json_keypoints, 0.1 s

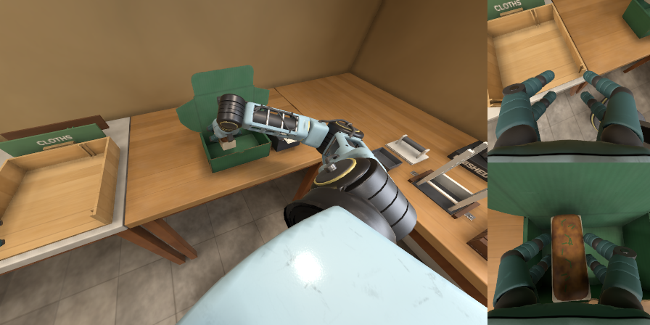R 504 -336 107, 55 -25 -80, -42 -91 0, 45, tips 19 -32 130, 19 29 131, -19 32 131, -19 -32 131. L 501 230 213, 50 -50 -71, -71 -70 0, 40, tips 19 28 131, 19 -28 131, -19 -28 131, -19 28 131. Base. Head -44 51. Camera 108 -54 519, 45 -44 -77, -70 -71 0
{"right": {"points": [438.7, -305.7, 203.0, 518.0, -306.4, 107.3, 490.9, -365.4, 107.3], "thumb": [18.6, -32.1, 130.4], "index": [18.6, 29.0, 130.6], "middle": [-18.6, 31.8, 130.6], "ring": [-18.6, -31.7, 130.9]}, "left": {"points": [441.6, 290.6, 297.6, 479.5, 209.0, 212.6, 522.5, 251.4, 212.6], "thumb": [18.6, 28.5, 130.9], "index": [18.6, -28.1, 131.2], "middle": [-18.6, -28.1, 131.2], "ring": [-18.6, 27.5, 131.2]}, "base": [0.0, 0.0, 0.000], "head": [-0.776, 0.883]}

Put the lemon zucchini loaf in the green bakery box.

{"right": {"points": [437.7, -305.1, 159.9, 516.6, -306.8, 64.2, 490.6, -363.7, 64.2], "thumb": [18.6, -31.1, 130.3], "index": [18.6, 27.9, 130.5], "middle": [-18.6, 25.6, 129.7], "ring": [-18.6, -26.6, 129.5]}, "left": {"points": [441.5, 290.5, 297.7, 479.5, 209.1, 212.7, 522.4, 251.2, 212.7], "index": [18.6, -27.7, 131.3], "middle": [-18.6, -28.4, 131.3], "ring": [-18.6, 27.8, 131.3]}}
